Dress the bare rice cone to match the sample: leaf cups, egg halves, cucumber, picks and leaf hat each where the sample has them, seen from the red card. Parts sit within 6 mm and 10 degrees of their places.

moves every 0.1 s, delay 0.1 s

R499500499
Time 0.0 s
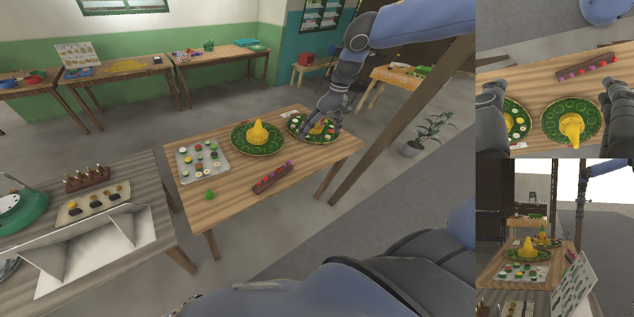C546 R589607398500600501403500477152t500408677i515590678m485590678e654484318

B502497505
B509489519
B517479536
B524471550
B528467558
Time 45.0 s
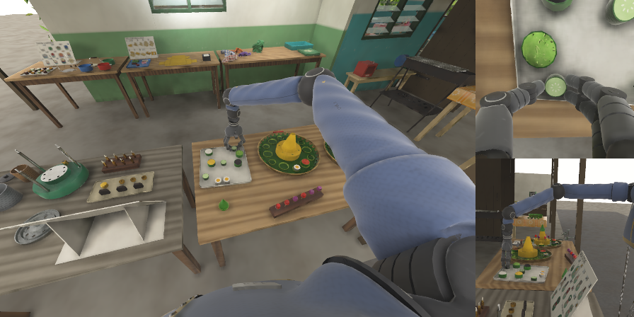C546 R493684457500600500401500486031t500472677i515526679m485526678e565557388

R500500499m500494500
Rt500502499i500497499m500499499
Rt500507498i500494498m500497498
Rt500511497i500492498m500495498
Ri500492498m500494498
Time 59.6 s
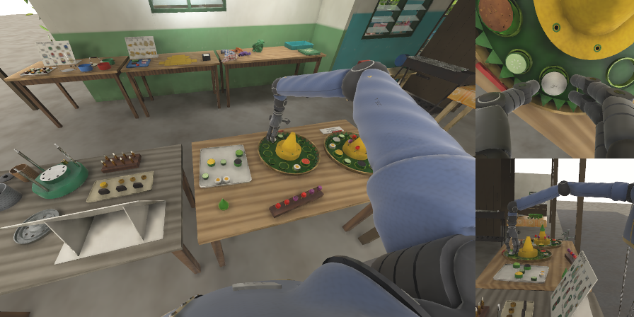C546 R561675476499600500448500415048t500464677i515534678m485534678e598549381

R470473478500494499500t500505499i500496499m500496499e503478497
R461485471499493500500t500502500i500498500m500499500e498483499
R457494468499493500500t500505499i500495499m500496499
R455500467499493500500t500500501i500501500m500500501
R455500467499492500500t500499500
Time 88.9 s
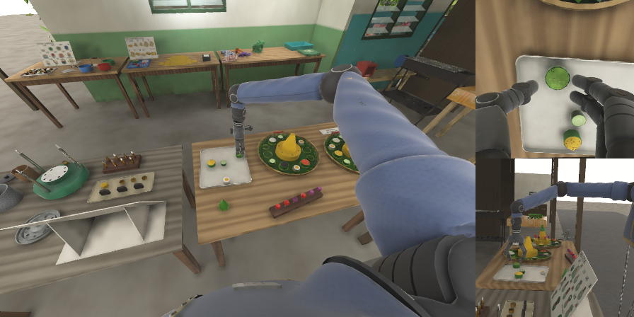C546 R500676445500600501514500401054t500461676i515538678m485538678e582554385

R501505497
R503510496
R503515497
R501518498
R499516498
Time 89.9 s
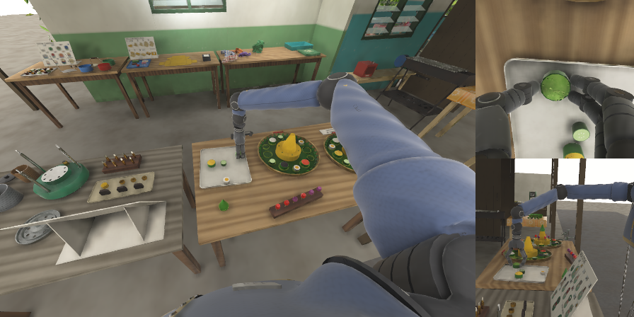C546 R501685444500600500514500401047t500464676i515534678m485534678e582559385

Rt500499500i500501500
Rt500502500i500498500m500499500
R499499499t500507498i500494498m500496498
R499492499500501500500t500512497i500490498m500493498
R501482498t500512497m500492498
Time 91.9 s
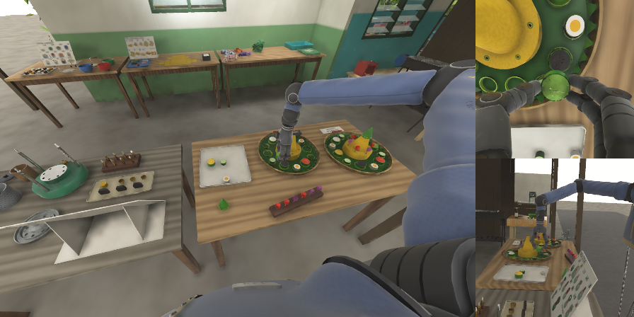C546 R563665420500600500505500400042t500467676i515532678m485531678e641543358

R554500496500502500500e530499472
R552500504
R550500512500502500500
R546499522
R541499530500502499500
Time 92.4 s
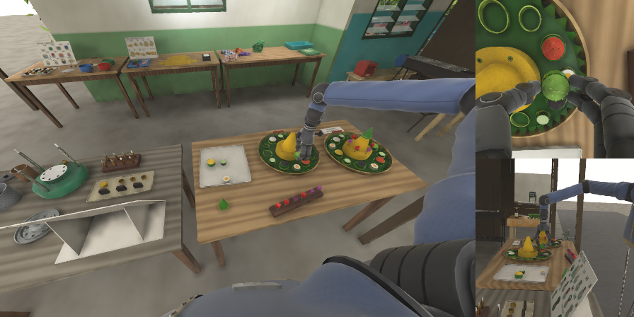C546 R591665422499600500502500400042t500467676i515532678m485531678e656544344

R536500538e489498511
R531501542500502499500e483496517
R528503544
R526508543501502499500
R523515538
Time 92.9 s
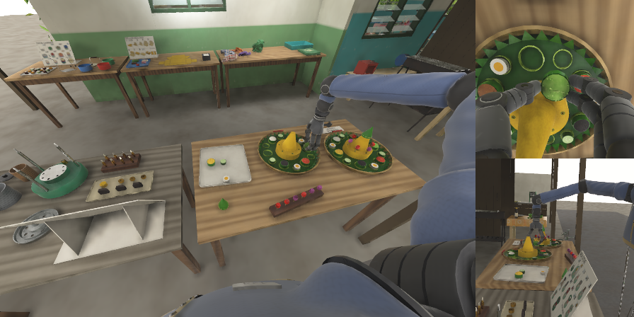C546 R611666446499600499499499400042t500467676i515532678m485531678e648544351

R519520531501502499500
R512521518
R504518508
R500510502
hold
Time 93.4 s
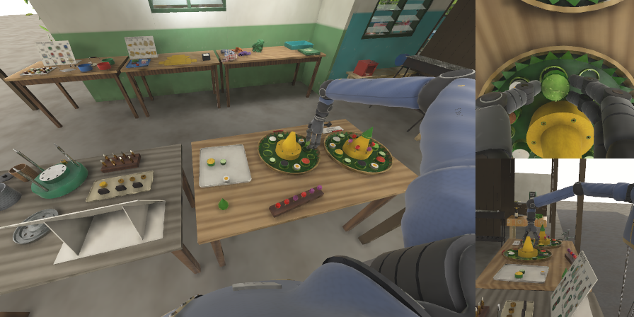C546 R617675455500600499497499400042t500467676i515532678m485531678e642549357

hold
R499500498
R499501499
R498504499
R497508500
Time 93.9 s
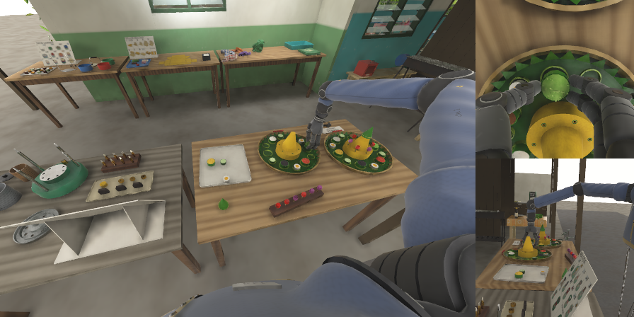C546 R617676455500600500497500400042t500467676i515532678m485531678e642549357

R497513500
R499515499t500508498i500493499m500494499
R500511499t500503500i500498500m500498500
R500505499t500499500i500501500m500501500
R499501499t500498500i500502500m500502500
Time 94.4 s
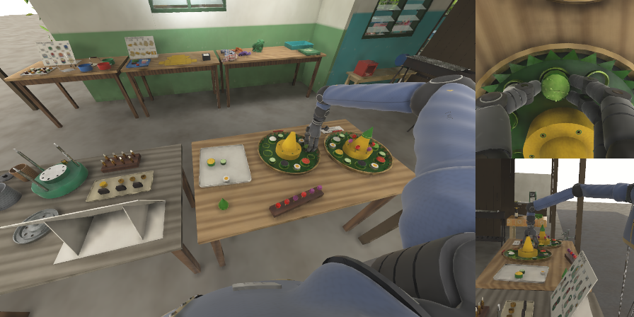C546 R616682455500600500497500400043t500466676i515533678m485531678e640552358

Rt500496500i500503500m500503500
Rt500496500i500504500m500504500
hold
R499497499m500503500
R499489499m500502500
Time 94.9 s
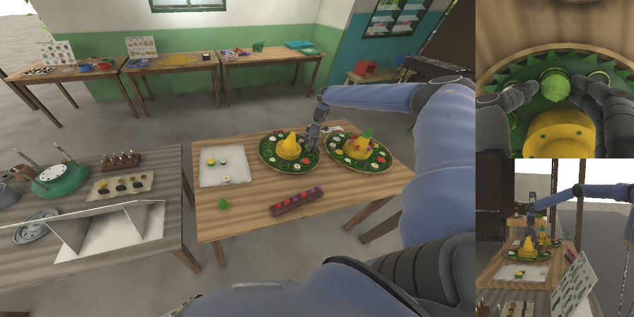C546 R616682455500600500497500400052t500462676i515537678m485536678e640553358

R499480497t500504500i500495500m500496500
R496468491e510483492
R491462482t500504500i500495500m500495500e516479486
R483465470t500500501i500499500m500499500e522482480
R478476457t500503500i500497500m500498500e524488477
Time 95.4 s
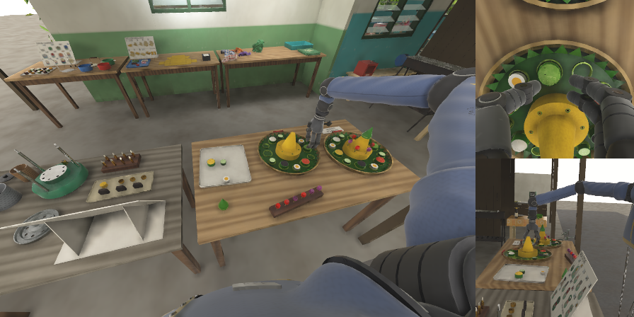C546 R613667448500600501497501400045t500465676i515532678m485532678e648545352

R474485451i500499500m500499500
R471493449t500504499i500497499m500497499
R466498453t500500501i500499500m500501500
R460500457t500500501i500500501m500500501
R454501465i500501500
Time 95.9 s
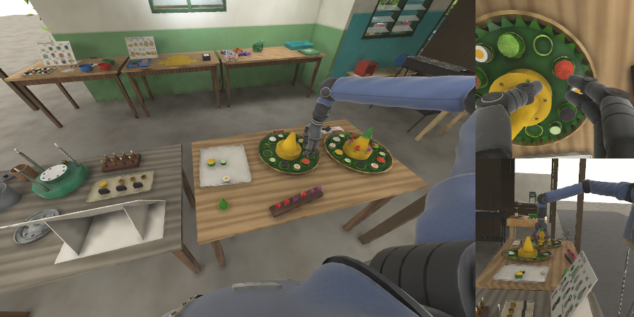C546 R599663426501600501497501400040t500467677i515530678m485531677e657543343

R448501473e489498512
R444501481e481497520
R442500487t500500499m500500499e475498525
R442500492500500500500e470499528
R442500496e467498529
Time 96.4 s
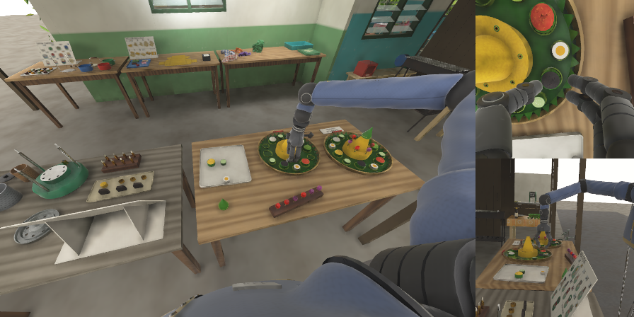C546 R571664415501600500497500400041t500468677i515531678m485531678e650543349

R441500498e465500529
R442500501e462500529
R442500503e459500529
R442500505e457500528
R442500506e453491527
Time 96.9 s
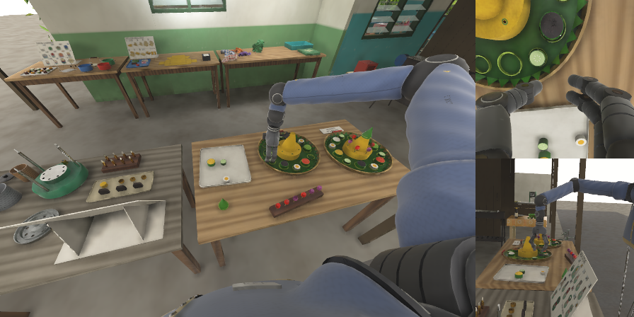C546 R540663416501600500497500400041t500467676i515531678m485531678e630542365

R443500507e450484525
R443499507e450491523
R443500507e451500521
R443501507e450502519
R442502507e449502517
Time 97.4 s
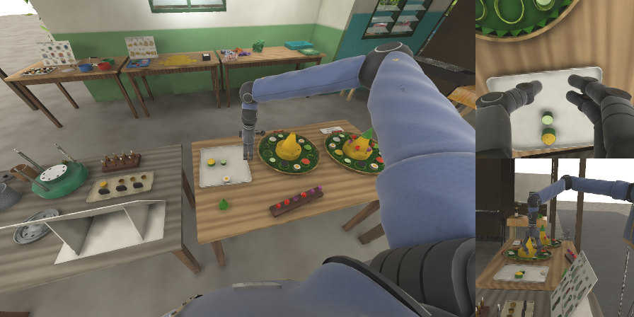C546 R510663420501600500497500400041t500467676i515531678m485531678e604538379

R442504507
R444507507
R449513506
R456518505
R472519503
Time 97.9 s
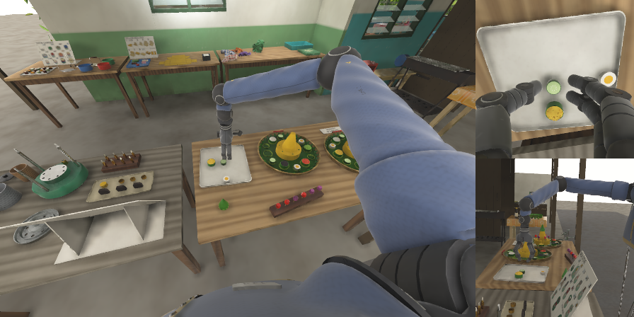C546 R481668424501600500497500400041t500467676i515531678m485531678e576542386

R486518501
R495511500
hold
hold
hold
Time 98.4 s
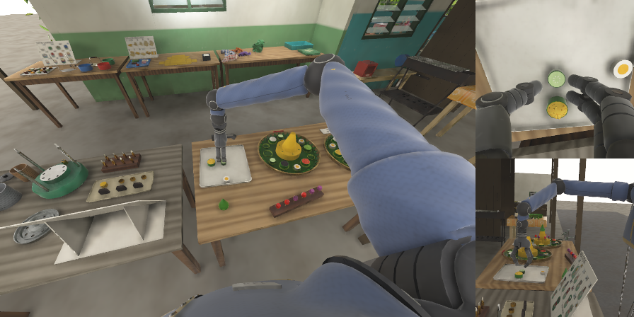C546 R475674425500600500497500400041t500467676i515531678m485531678e568547388

hold
hold
hold
R500501499
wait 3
R500505497
R500511496
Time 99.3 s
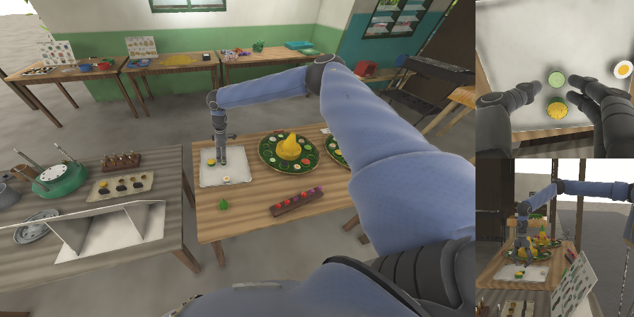C546 R476674425500600500497500400041t500467676i515531678m485531678e568547388

R500516497e498506501
R499517499
R499515499
R500513499t500503500i500497500m500497500
R500508499t500504500i500496500m500496500
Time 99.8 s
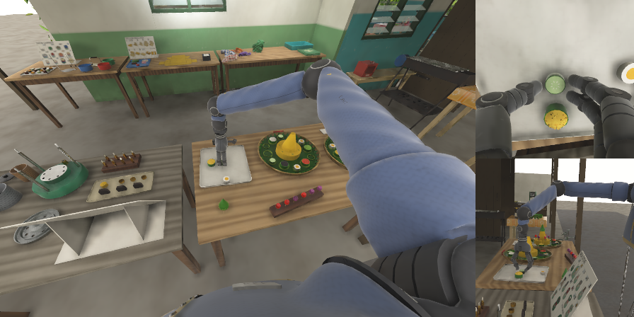C546 R476681425500600500497500400041t500467676i515531678m485531678e567551388

R499504499i500496500
Rt500504500i500496500m500496500
Rt500504500i500496500m500496500
Rt500504500i500496500m500496500
Rt500499500i500500501m500501500
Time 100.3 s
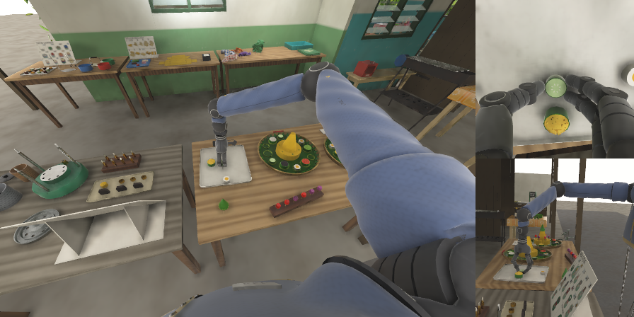C546 R476684425500600500497500400031t500472676i515526678m485526678e567553388

Rt500504499i500498499m500498499
Rt500508497i500494498m500494498
Rt500512496i500491497m500491498
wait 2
R500491499m500492498
R502480498
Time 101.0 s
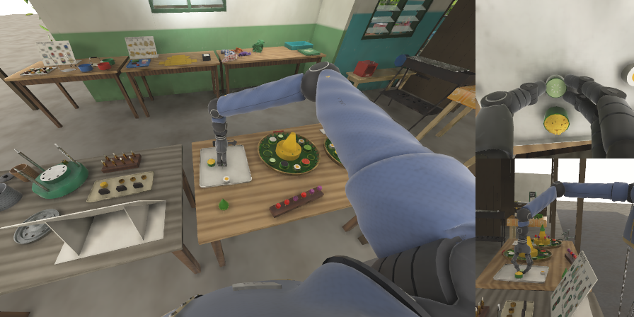C546 R476683425500600500497500400028t500474676i515525678m485525678e567552388

R512469497
R525465495
R538470493
R549479491e546484490
R554488491e552488487
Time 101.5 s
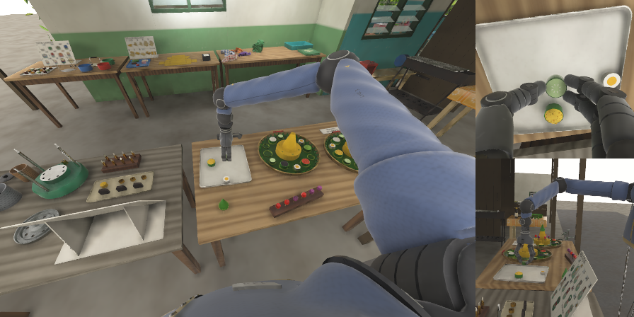C546 R486669423500600501497501400028t500474676i515525678m485525678e579544386

R556493491e552492485
R557498490e552495483
R557499490e551496481
R556500490e548499480
R556500490e547500478
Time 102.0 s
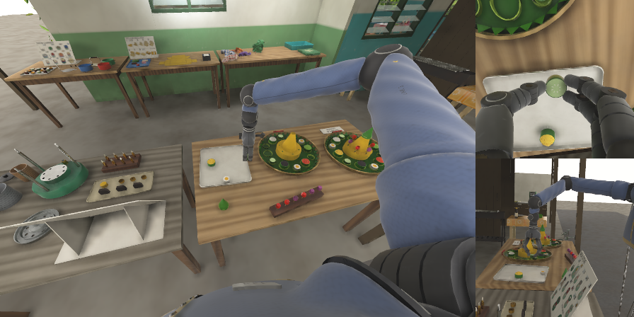C546 R515665418500600501497501400028t500474676i515525678m485525678e607539377

R556501490e546499476
R556500490e545500474
R556499492e545500472
R557500492e543502471
R557500494e541503470
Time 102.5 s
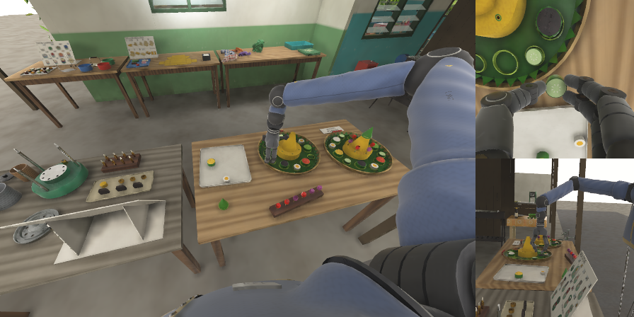C546 R549665414500600501497501400028t500474676i515525678m485525678e637539360

R557500496e539503469
R557500499e536503469
R556500502e531501471
R555500505e526502474
R555499510e522503477
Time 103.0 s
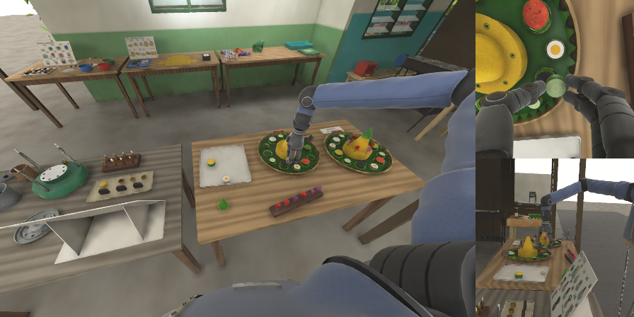C546 R579665413500600501497501400028t500474676i515525678m485525678e655540344

R554499516500501500500e516502482
R550500523
R546502530
R542505535
R536514533
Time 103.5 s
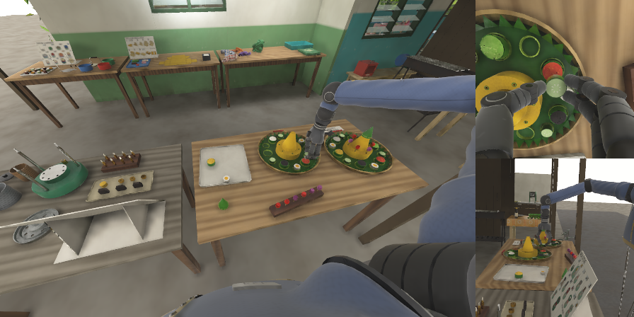C546 R607665426499600500496500400028t500474676i515525678m485525678e659541340

R529521527e489505513
R518522516
R507519507
R501513500
hold
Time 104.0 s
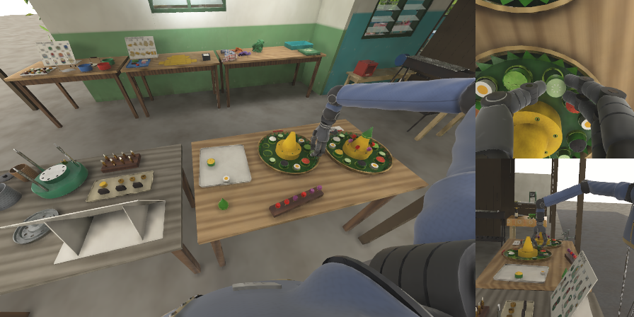C546 R618675436500600500496500400028t500474676i515525678m485525678e656544344

hold
hold
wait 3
R499499499
hold
hold
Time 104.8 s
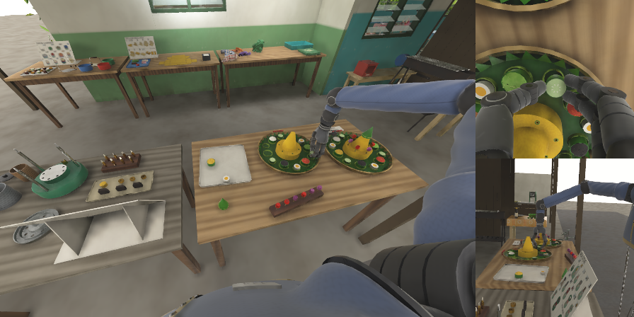C546 R618676436500600500496500400028t500474676i515525678m485525678e656545344

hold
R499504501
R499508503
R499512502
R500513500t500507498i500494498m500493498
R500510499t500502499i500498499m500498499
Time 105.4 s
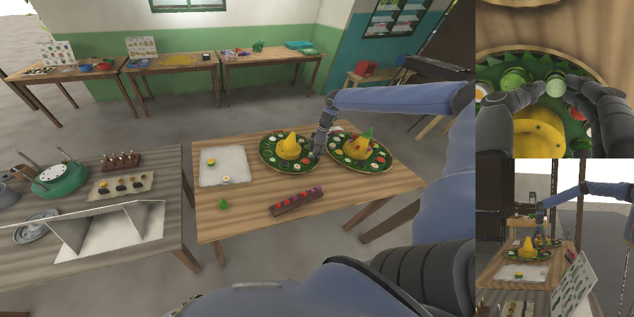C546 R617680437500600500496500400028t500474676i515525678m485525678e654546346

R500505499t500499500i500501500m500501500
Rt500498500i500502500m500502500
Rt500497500i500504500m500504500
Rt500497500
Ri500503500m500503500
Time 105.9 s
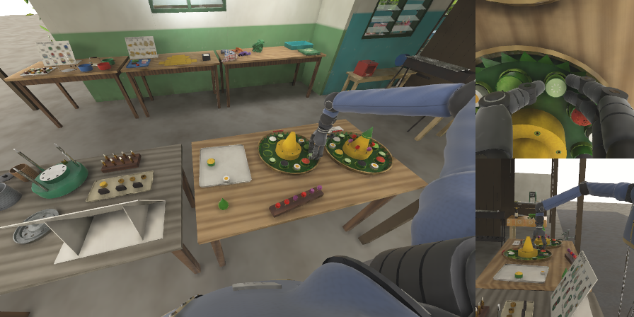C546 R618682437500600500496500400034t500471676i515528678m485528678e654547346

R499498499t500498500i500502500m500502500
R499491499i500502500
R498481498t500498500m500501500
R492470496500503500500
R483464493500507500500
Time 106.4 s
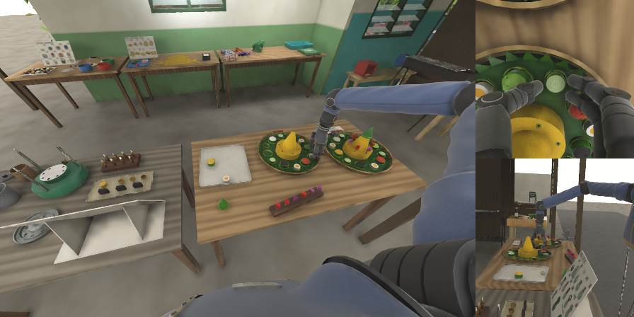C546 R617676437500600501495501400040t500468676i515531678m485530678e655546345

R468467490500511500500e499487500
R457475485499514500500e494488505
R449484483499516500500
R448491482499516500500
R447495481499516500500
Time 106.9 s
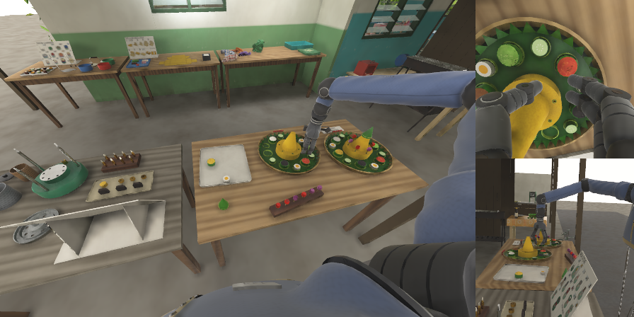C546 R597663430500600501472501404040t500468676i515531678m485531678e655540345

R447498481499516500500e485498515
R447501481500516500500
R446500481500516500500
R447501480500516500500
R447500481500516501500e477500519
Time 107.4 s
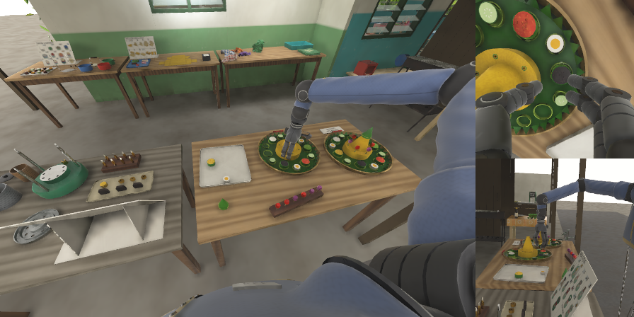C546 R569663421501600501445501417040t500468676i515531678m485531678e647541353

R447500481499516501500
R447499482499516500500
R447500481500516500500
R447500481500516501500e468495521
R447501480500516501500e462485522
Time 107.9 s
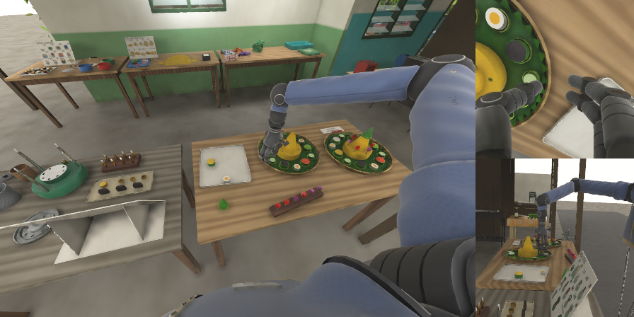C546 R541663411501600501423501437040t500468676i515531678m485531678e633542364

R447499482500516500500e461491522
R448500481500516500500e463501520
R448500482500516501500e462505519
R447501481500516501500e462506518
R447502481500516501500e454498518
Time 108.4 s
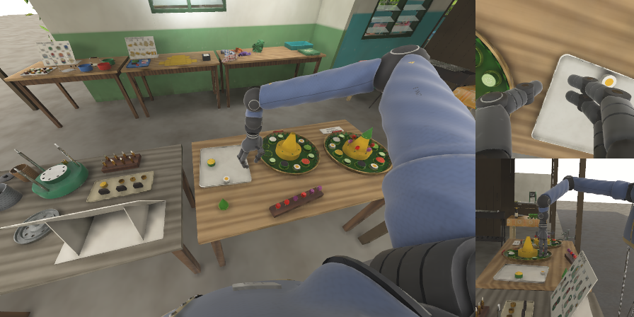C546 R513663402501600501407501462040t500468676i515531678m485531678e612539375

R447505481500516500500e451491517
R448507482500516500500e453496515
R455515483500516501500e460511512
R462519486500516501500e468518510
R476520491500513501500e479517507
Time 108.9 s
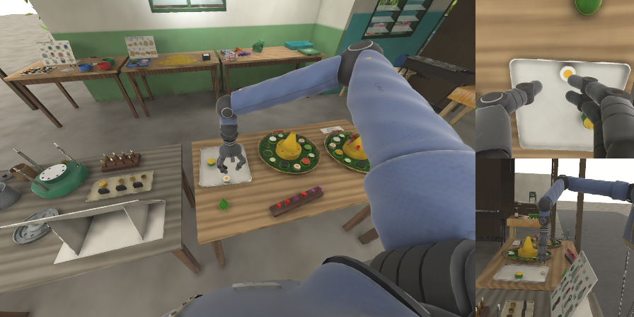C546 R488667393501600500400501492040t500468676i515531678m485531678e588539384

R488518495500509500500e489515503
R496511498
R499506498500501500500
hold
hold
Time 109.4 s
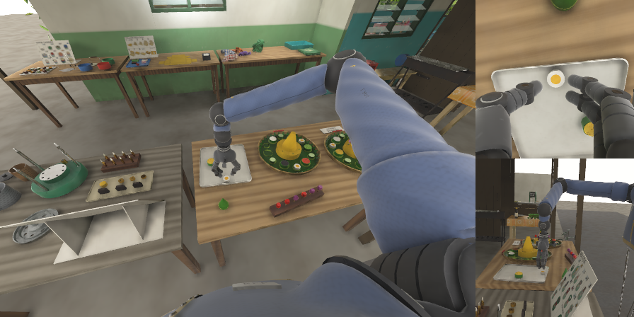C546 R483673391500600500400500503040t500468676i515531678m485531678e580544386

hold
R500500499
hold
R501500499
hold
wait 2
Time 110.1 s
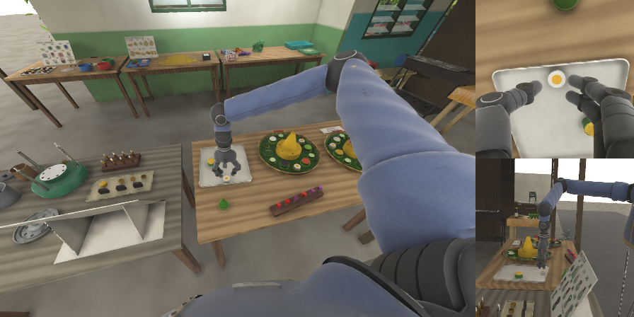C546 R483673391500600500400500503040t500468676i515531678m485531678e581544386

R498506499
R497512498
R498516498
R499517499
R499515499
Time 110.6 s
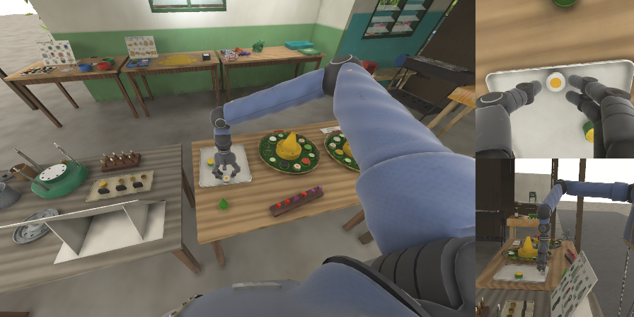C546 R483678391501600500400501503040t500468676i515531678m485531678e580547386

R499512499t500503500i500497500m500496500
R499508499i500496500
R499504499t500504500m500496500
Rt500503500i500496500m500496500
Rt500503500i500496500m500496500
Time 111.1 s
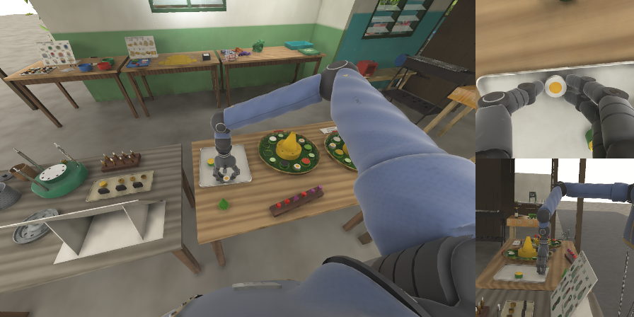C546 R482683391500600500400500503033t500471676i515527678m485527678e579551386

Rt500504500i500496500m500496500
Rt500499500i500500501m500501500
R500501499t500503499i500498499m500497499
Rt500507498i500494498m500494498
Rt500511496i500492497m500491497
Rt500511497
Ri500492498m500491498
R499500499
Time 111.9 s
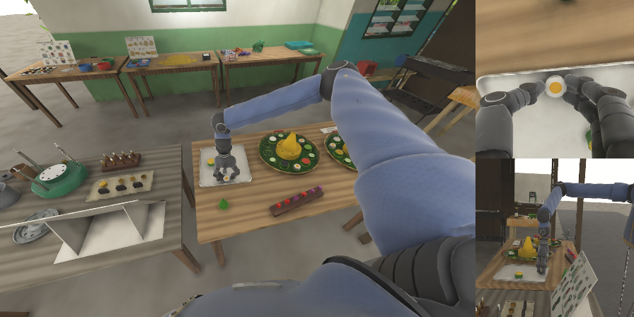C546 R483683391500600500400500503028t500473676i515524677m485524678e579551386

hold
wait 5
R499492499500497500500e500492500
R501483501500493500500e502485499
R508476509500489500500e510479498
R517477518500485500500e517480496
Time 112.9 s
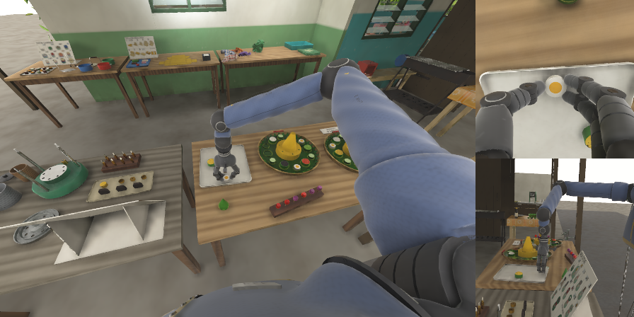C546 R483679391500600500400500498028t500473676i515524678m485524678e580548386

R525479529500484500500e523479494
R532489534500484500500e524487493
R535492539500484500500e527489492
R535494540500484500500e522491493
R535500538500484500500e517495494
